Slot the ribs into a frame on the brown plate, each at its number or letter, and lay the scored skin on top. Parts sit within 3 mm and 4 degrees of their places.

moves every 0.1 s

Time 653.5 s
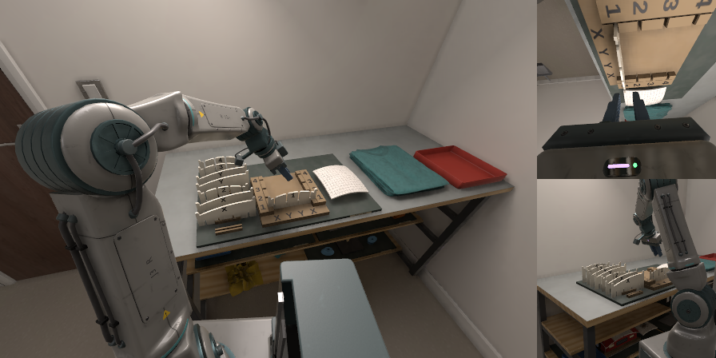C539 R517605386554583514475500597022e455530300 E407539

R448484507501500497500
R444494508501500497500
R443499508500500497500
R443500509500500497500
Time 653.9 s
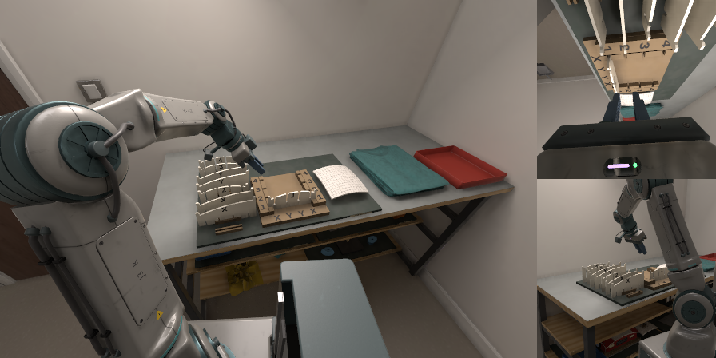C539 R494602389557581515475500597022e448530296 E407539

R443500509501500497500
R444503508501500498500
R446509507500500498500
R453519507500500498500
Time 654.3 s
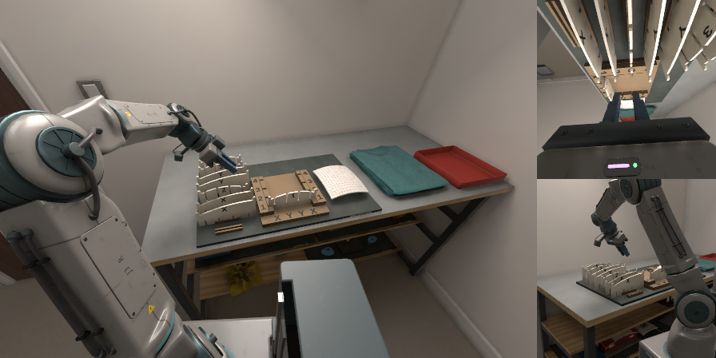C539 R471604392560578515475500597022e438533297 E407539

R463532505
R477542503501500499500
R489547501
R496546501e487513515
